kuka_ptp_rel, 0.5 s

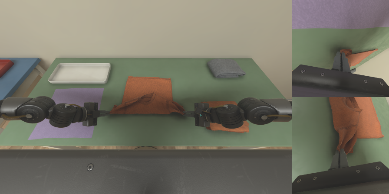R joints 79 67 -122 142 -16 -36 -148, 362 -223 37, 39 50 -77, 89 -1 45, 2. L joints 79 66 -121 141 -17 -36 33, 365 220 37, 39 -50 -78, 89 0 45, 3. Torso joints 704. Base. Head 0 57. Camera 120 0 587, 54 0 -84, 0 -100 0

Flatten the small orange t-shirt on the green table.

R: PTP_REL {A1 -0.76, A2 0.14, A3 -0.15, A4 0.57, A5 0.25, A6 -0.70, A7 -0.26}
R: GRIP(5.6)
L: PTP_REL {A1 -0.77, A2 0.27, A3 -0.12, A4 0.44, A5 0.30, A6 -0.41, A7 -0.37}
L: GRIP(0.0)
